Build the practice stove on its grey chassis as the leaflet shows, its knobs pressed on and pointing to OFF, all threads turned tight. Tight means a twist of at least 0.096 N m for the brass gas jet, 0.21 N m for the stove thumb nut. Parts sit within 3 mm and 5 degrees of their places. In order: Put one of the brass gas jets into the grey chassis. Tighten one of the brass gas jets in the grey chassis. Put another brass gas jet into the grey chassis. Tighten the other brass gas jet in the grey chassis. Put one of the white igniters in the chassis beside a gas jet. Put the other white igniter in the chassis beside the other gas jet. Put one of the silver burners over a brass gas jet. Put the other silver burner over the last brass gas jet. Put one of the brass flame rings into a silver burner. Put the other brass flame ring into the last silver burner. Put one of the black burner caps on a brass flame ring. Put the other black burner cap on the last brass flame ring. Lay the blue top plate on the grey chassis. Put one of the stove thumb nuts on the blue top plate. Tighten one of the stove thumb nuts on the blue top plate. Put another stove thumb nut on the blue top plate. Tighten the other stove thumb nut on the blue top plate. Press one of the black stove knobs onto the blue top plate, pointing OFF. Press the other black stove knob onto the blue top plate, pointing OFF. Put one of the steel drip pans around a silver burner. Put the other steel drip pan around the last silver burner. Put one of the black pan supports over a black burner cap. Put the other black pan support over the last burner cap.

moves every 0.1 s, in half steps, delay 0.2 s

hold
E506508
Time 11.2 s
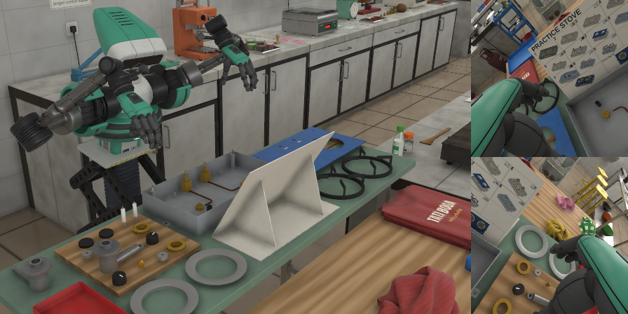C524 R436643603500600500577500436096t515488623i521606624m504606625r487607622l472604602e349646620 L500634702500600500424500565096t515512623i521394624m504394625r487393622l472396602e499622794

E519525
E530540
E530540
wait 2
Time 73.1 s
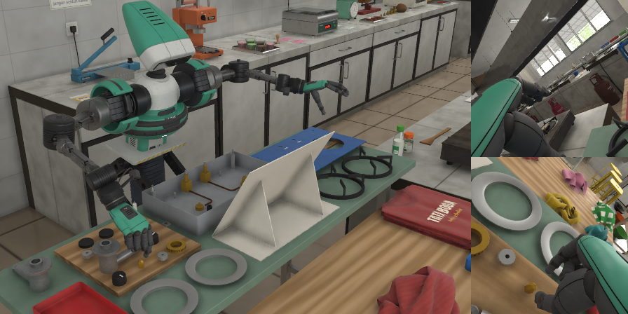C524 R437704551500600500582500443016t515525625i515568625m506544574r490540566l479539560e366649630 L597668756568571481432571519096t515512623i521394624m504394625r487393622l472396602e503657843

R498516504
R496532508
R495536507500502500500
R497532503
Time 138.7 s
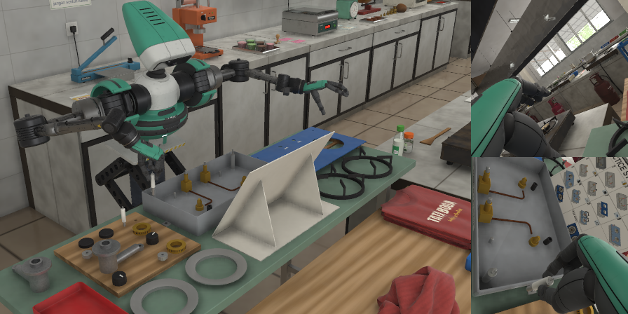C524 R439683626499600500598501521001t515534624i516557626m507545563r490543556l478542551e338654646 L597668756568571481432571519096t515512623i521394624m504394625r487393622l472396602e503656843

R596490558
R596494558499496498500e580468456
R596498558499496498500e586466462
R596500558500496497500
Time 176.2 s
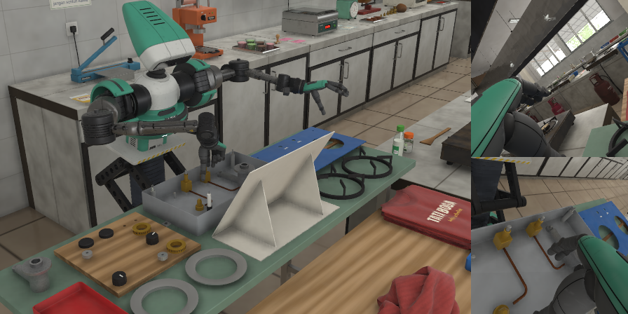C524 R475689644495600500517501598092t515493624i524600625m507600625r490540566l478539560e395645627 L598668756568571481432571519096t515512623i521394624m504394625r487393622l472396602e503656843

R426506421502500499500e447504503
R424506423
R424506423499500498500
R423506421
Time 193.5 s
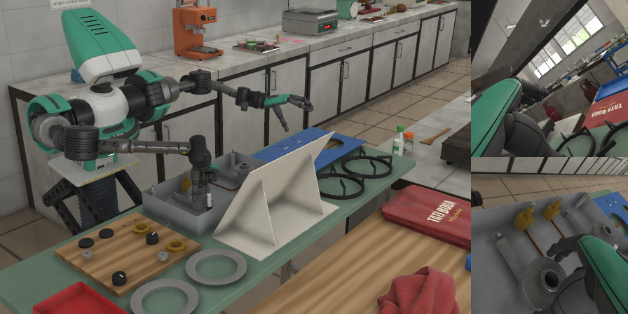C524 R471702636491600502520500598087t515495624i524597625m506597625r490541560l478541554e393644595 L557668709568571481432571519096t515512623i521394624m504394625r487393622l472396602e462656796

Rt500501500r500499503
Rr500500501l500500501
Rr500500501
R500498500
R500484500
R500470500
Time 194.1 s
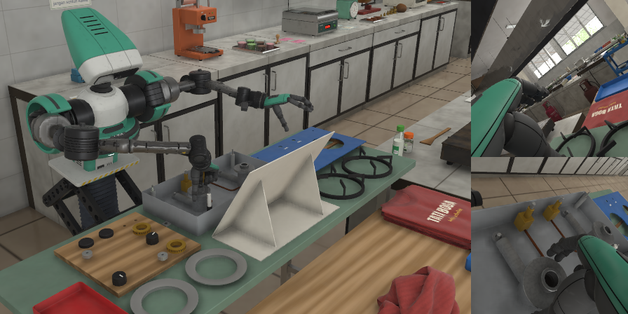C524 R471702636491600502520500598087t515496624i524598625m506598625r490540565l478539559e393644595 L557668709568571481432571519096t515512623i521394624m504394625r487393622l472396602e462656796

R500462500499502498500
R497462497499504498500
R495462478502512499500
R490464454502522499500e463476479
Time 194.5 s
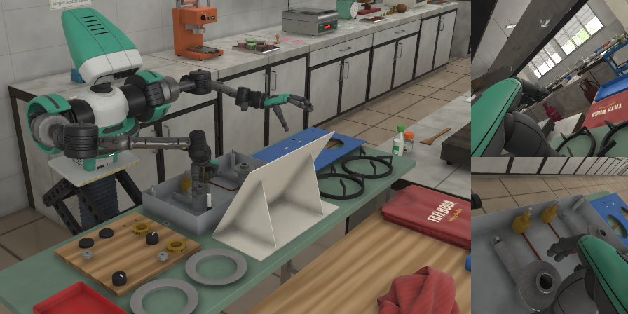C524 R471697636492600502521500598087t515496624i524598625m506598625r490540566l478539559e392642595 L557668709568571481432571519096t515512623i521394624m504394625r487393622l472396602e462656796

R483478428499530498500e446480470
R479494407497534497500e438488466
R478508400497536497500
R478516400497538497500
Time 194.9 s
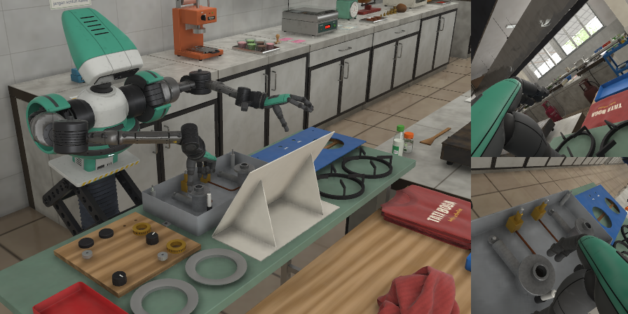C524 R470691629493600503531500595087t515496624i524598625m506598625r490540566l478539559e385638591 L557668709568571481432571519096t515512623i521394624m504394625r487393622l472396602e462657796

R478520400497538497500
R477522402497538497500e445508478
R477522402497538497500e452504483
R478522403497536497500e456502488
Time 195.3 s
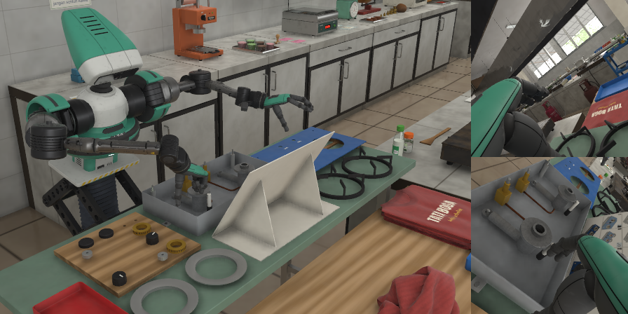C524 R465693606497600503558500581087t515496624i524598625m506598625r490540566l478539559e372639585 L557668709568571481432571519096t515512623i521394624m504394625r487393622l472396602e462656796

R478526406496536498500
R482530413496534498500
R486534434497528500500
R491532458497520500500
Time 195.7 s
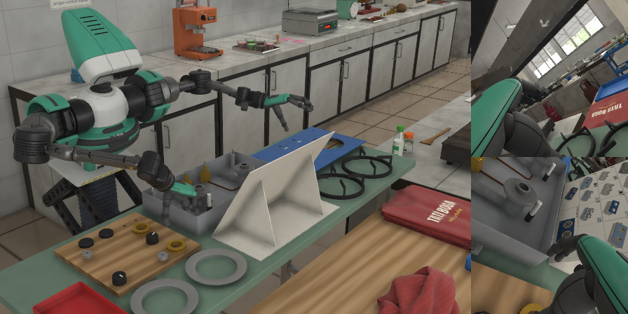C524 R460698586499600502578500563087t515496624i524598625m506598625r490540566l478539559e363641582 L557668709568571481432571519096t515512623i521394624m504394625r487393622l472396602e462656796

R494520481497512500500
hold
R500498500
hold
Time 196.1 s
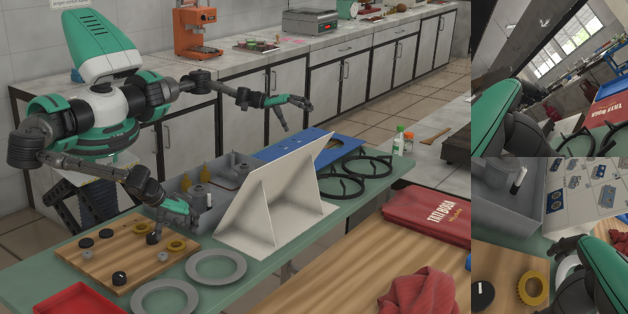C524 R458704576499600500587500550087t515496624i524598625m506598625r490540566l478539559e359643581 L557668709568571481432571519096t515512623i521394624m504394625r487393622l472396602e462656796

R500502500t500504500i500497500m500497500
R500516500t500506500i500495500m500494500
R500530500502498499500t500506500i500495500
R500532500t500503500i500499500m500499500
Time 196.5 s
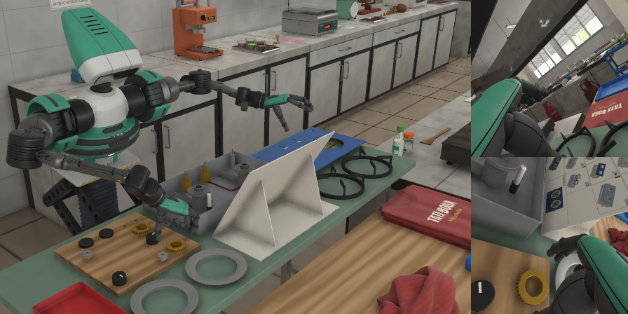C524 R458704575500600500587500549085t515497624i524597625m506597625r490540566l478539559e359643581 L557668709568571481432571519096t515512623i521394624m504394625r487393622l472396602e462656796

R500528500t500508500i500496500m500497500r500500499
R500526500t499501500i500498500m500498500r499500500e506504500
R498524501r499500500
R500514503r500500501
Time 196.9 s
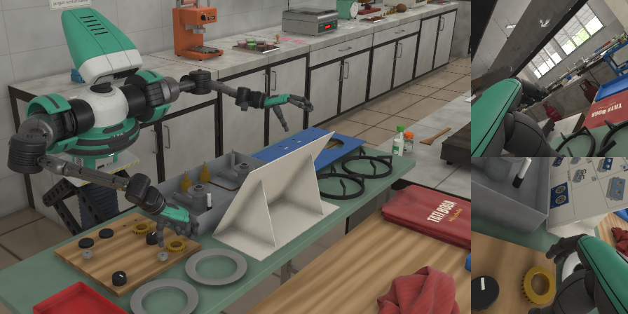C524 R458710575500600501587500550075t516503624i524593625m506593625r490540566l478539559e360646580 L557668709568571481432571519096t515512623i521394624m504394625r487393622l472396602e462656796

hold
R500500500
hold
Rt500504500i500497500m500497500
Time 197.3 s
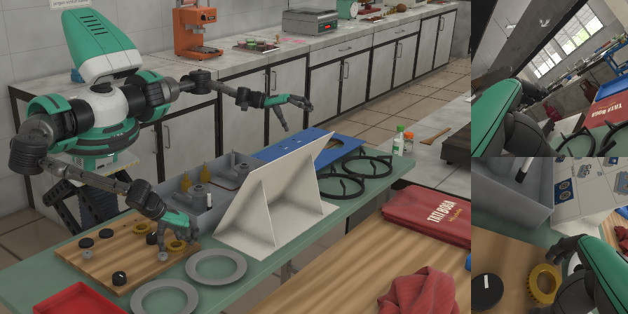C524 R458714575500600501587500550072t515504624i524590625m506591625r490540566l478539559e360647581 L557668709568571481432571519096t515512623i521394624m504394625r487393622l472396602e462656796

Rt500506500i500495500m500495500
Rt500506500i500495500m500495500
Rt500505500i500495500m500495500
Rt500505500i500495500m500495500
Rt500504500i500495500m500495500
Rt500504500i500495500m500495500
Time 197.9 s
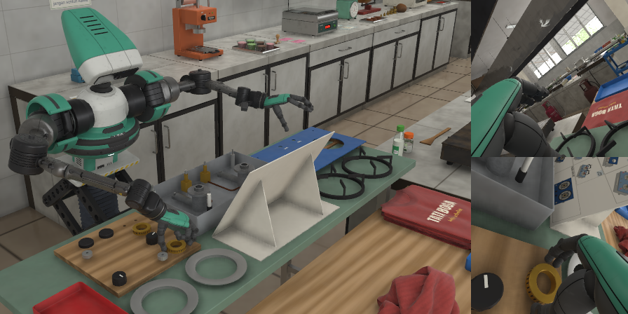C524 R458714575500600501587500550060t515510624i524585625m506585625r490540566l478539559e360647581 L557668709568571481432571519096t515512623i521394624m504394625r487393622l472396602e462656796

Rt500504500i500495500m500495500
Rt500499500i500495500m500495500
Ri500498500m500501500
Rt500506500m500499500r500500499
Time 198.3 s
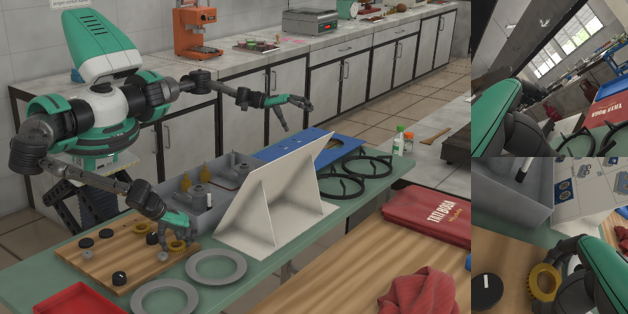C524 R458714575500600501587500550050t515514624i524578625m506579625r490540566l478539559e360647581 L557668709568571481432571519096t515512623i521394624m504394625r487393622l472396602e462656796

Rt501513499i499497500m500497499r500500497l501500498
Rt501517498i499495499m500493498
Rt501514498i499493499r500500497l501501497
Rt501515498i499491499m500492499r500500497
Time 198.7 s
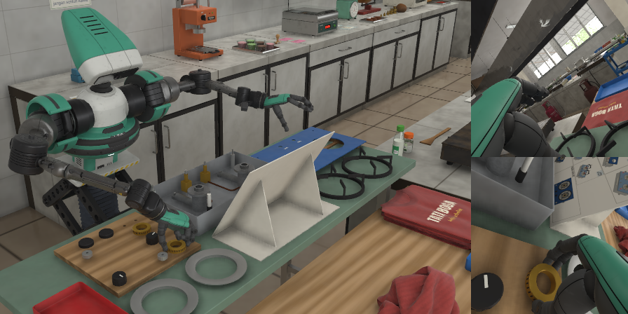C524 R458714575500600501587500550049t515515624i524577626m506579625r490540565l479539559e360647581 L557668709568571481432571519096t515512623i521394624m504394625r487393622l472396602e462656796

Rr500500497l501500498
Rr500500497l500500498
Ri499492499r500500497l500500498
hold
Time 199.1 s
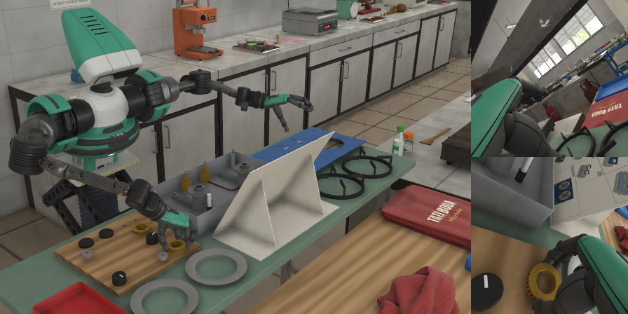C524 R458714575500600501587500550047t515515624i524577626m506578625r490540561l479540555e360647581 L557668709568571481432571519096t515512623i521394624m504394625r487393622l472396602e462656796

Rr500501497l500501498
hold
R500496500
R500484500r500501499l500501499
R503466503
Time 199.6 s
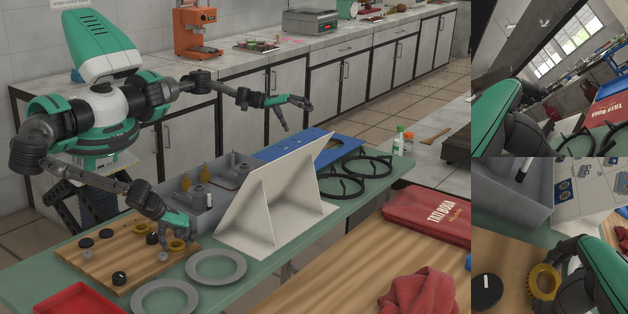C524 R458714575500600501587500550047t515515624i524577626m506578625r490541557l478541552e360647581 L557668709568571481432571519096t515512623i521394624m504394625r487393622l472396602e462656796

R509446516
R516434534r499501499
R526434559e512458508
R537440578
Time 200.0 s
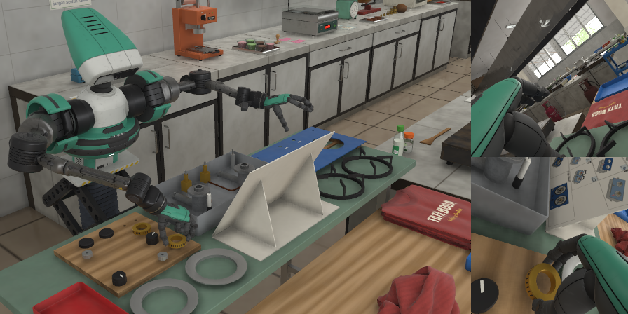C524 R459708576500600501587500550047t515515624i524577626m506578625r490542557l478542551e360645581 L557668709568571481432571519096t515512623i521394624m504394625r487393622l472396602e462656796

R542452590
R546462595
R547468596e544466521
R546474597
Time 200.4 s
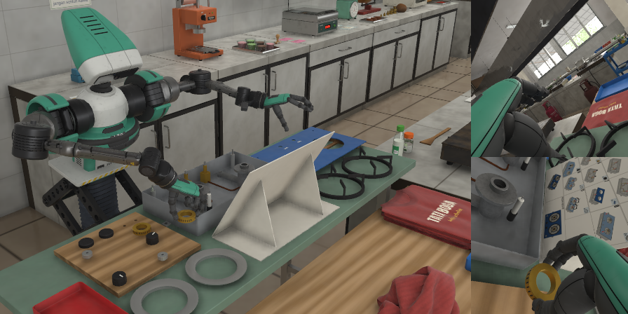C524 R465697589500600500587500550047t515515624i524577626m506578625r490542556l478542551e364637583 L557668709568571481432571519096t515512623i521394624m504394625r487393622l472396602e462656796

R544478599
R544480599e553474531
R547480599499502498500e556468539
R549482598e556474542
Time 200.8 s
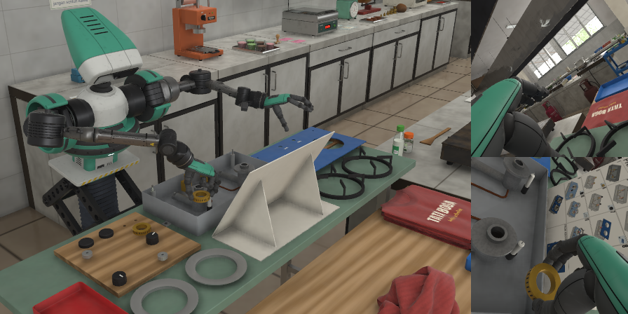C524 R476691612500600500587500550047t515515624i524577626m506578625r490542556l478542551e374631588 L557668709568571481432571519096t515512623i521394624m504394625r487393622l472396602e462656796

R547482599e559476547
R546484597e561478553
R544484599e559480557
R547482599e559488560
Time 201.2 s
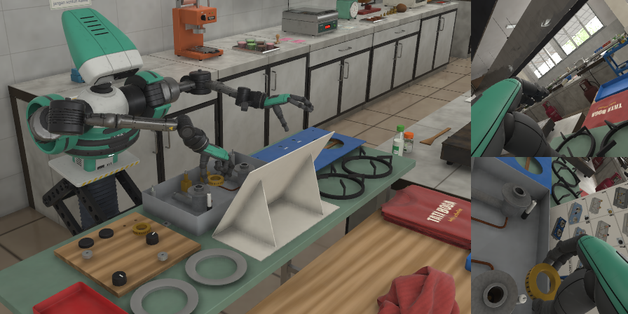C524 R486687632500600500587500549047t515515624i524577626m506578626r490542556l478542551e386625596 L557668709568571481432571519096t515512623i521394624m504394625r487393622l472396602e462657796

R547484599e558492566
R547486599e555498568
R547490599e554512567
R546496597e553530563
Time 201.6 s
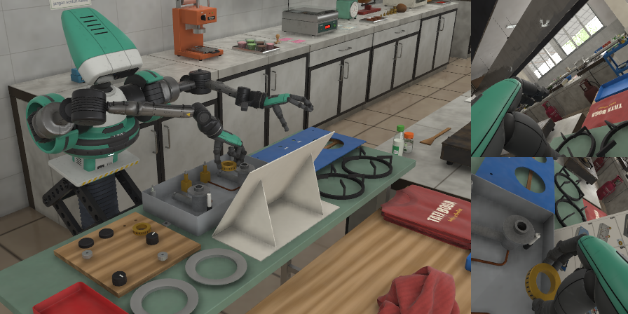C524 R496684653500600500587501549047t515515624i524577626m506578625r490542556l478542551e399622609 L557668709568571481432571519096t515512623i521394624m504394625r487393622l472396602e462656796

R541510589e552546555
R534526574e543554548
R519538544e529550525
R507538518e515538506
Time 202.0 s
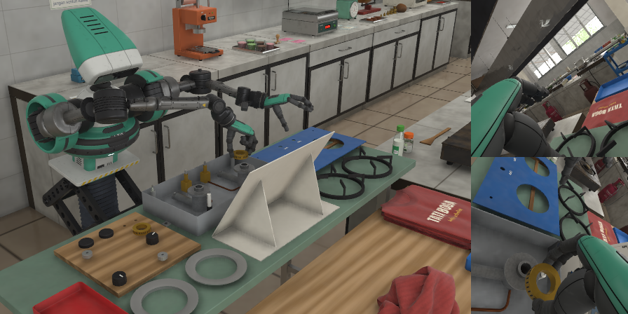C524 R505684673500600499587501549047t515515624i524577626m506578625r490542556l478542551e410628623 L557668709568571481432571519096t515512623i521394624m504394625r487393622l472396602e462656796

R501522502
Rt500515498r500501500
hold
R498500501
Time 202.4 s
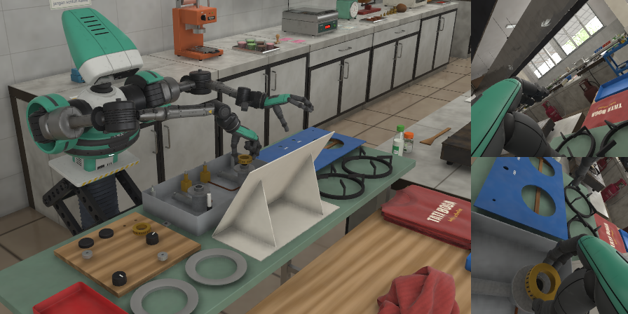C524 R508691679500600500587500549047t515515624i524577626m506578626r490542556l478542551e414636626 L557668709568571481432571519096t515512623i521394624m504394625r487393622l472396602e462657796

hold
R499508498
R499514498e502514496
R499510498e502514496
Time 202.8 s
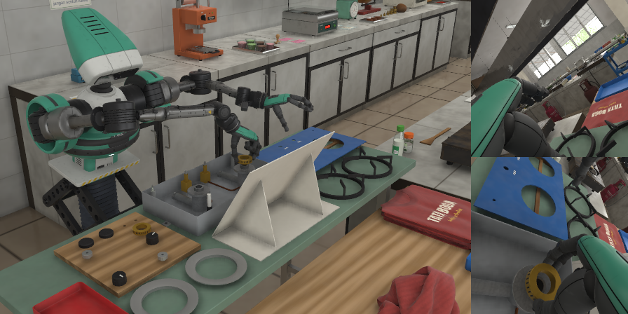C524 R508692679500600500587500549047t514515624i524577626m506578626r490543556l478542551e414636626 L557668709568571481432571519096t515512623i521394624m504394625r487393622l472396602e462657796

hold
hold
hold
R499502498
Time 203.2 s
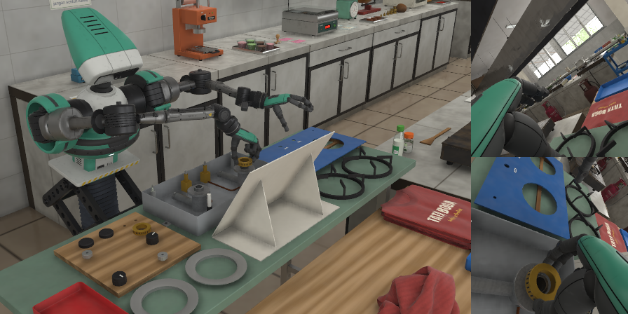C524 R508694679500600500587500549047t514515624i524577626m506578626r490543556l478542551e414638626 L557668709568571481432571519096t515512623i521394624m504394625r487393622l472396602e462656796

Re502512496
R500504500
hold
R498502501e502516496
R497502500e499518493
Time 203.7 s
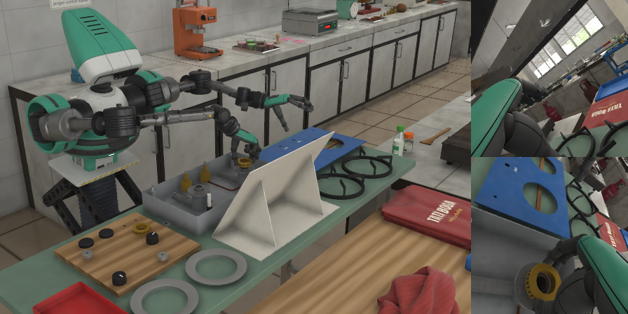C524 R508694679500600500587500549047t514515624i524577626m506578626r490543556l478542551e415640625 L557668709568571481432571519096t515512623i521394624m504394625r487393622l472396602e462656796

R499504498e502518496
R502500499e503512500
R500504500e502514499
R498502501e500510497
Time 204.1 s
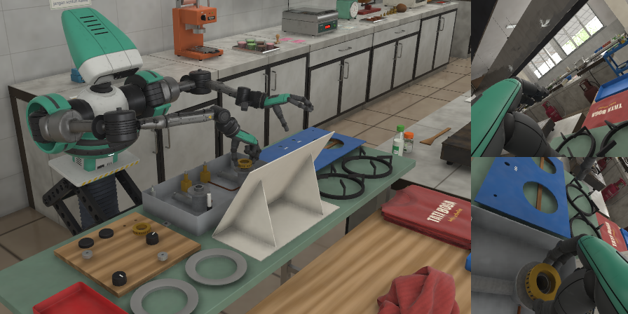C524 R508695679500600500587500549047t514515624i524577626m506578626r490543556l478542551e415643624 L557668709568571481432571519096t515512623i521394624m504394625r487393622l472396602e462656796

R497506500e500514497
R498506501e502514499
R500506500
R498508501
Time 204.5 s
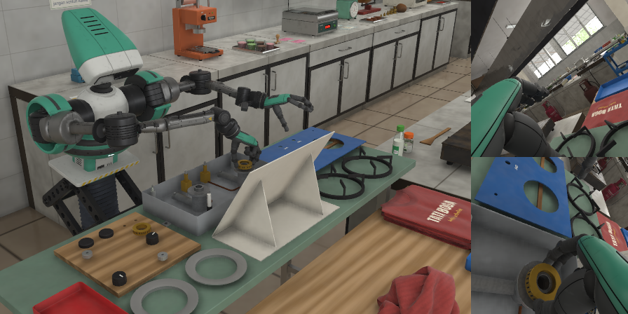C524 R508696679500600500587500549047t514515624i524577626m506578626r490543556l478542551e415646624 L557668709568571481432571519096t515512623i521394624m504394625r487393622l472396602e462657796

R500502500
hold
hold
hold
R500502500t501508499i500496499m500496499
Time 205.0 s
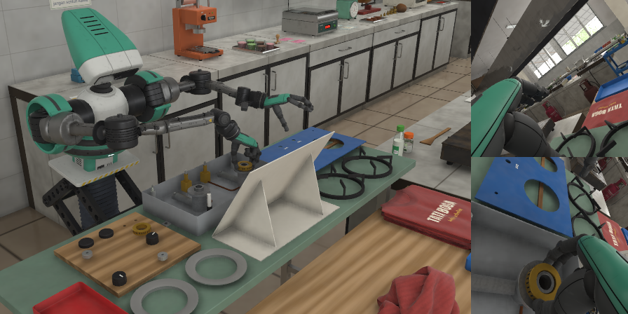C524 R508697679500600500587500549047t514515624i524577626m506578626r490543556l478542551e415647624 L557668709568571481432571519096t515512623i521394624m504394625r487393622l472396602e462657796

Rt500501500i500500501m500499500
Rt500499500i500501500m500501500
Rt500499500i500502500m500502500
Rt500498500i500502500m500502500
Rt500497500i500503500m500503500
Rt500492500i500509500m500509500r500498503l501498502
Ri500512499m500509500r500497504l501498503
Rt501495500i500507500m500507500r500498507l500498506
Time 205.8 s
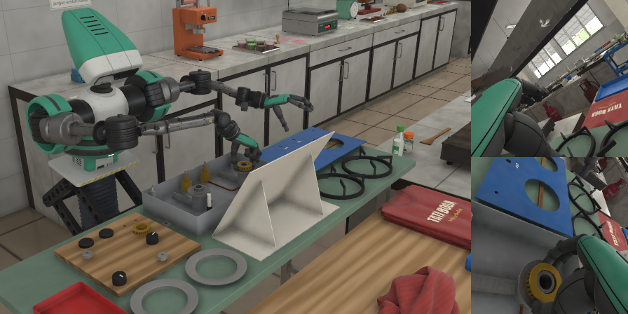C524 R508698679500600500587500549053t514512624i524580626m506581625r490543556l478542551e415647624 L557668709568571481432571519096t515512623i521394624m504394625r487393622l472396602e462657796

Ri500502500m500502500
Rr500500504l500500503
Ri500499500r500500502l501500502
Rr500500502
